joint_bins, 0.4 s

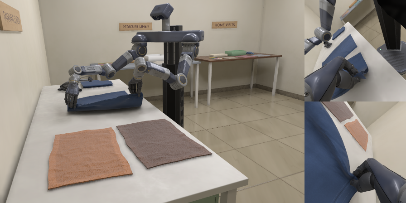R joints 34 65 -39 37 62 -64 -62, 700 -353 859, 17 -13 -98, 74 67 4, 0, tips 16 36 125, 21 53 126, 3 49 127, -12 47 122, -27 49 109. L joints -2 57 -31 63 68 -114 -83, 467 -13 908, 1 1 -100, 65 76 1, 0, tips 17 -40 125, 22 -55 126, 5 -54 126, -13 -48 122, -28 -49 109. Torso joints 539. Base. Camera 1753 747 1301, -85 -44 -28, -45 89 -3

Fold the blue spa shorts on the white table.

137 124 131 143 130 124 129 0 128 128 128 128 128 128 128 128 128 128 128 128 128 128 128 131 142 105 141 158 135 157 0 128 128 128 128 128 128 128 128 128 128 128 128 128 128 128 128 128 128 128
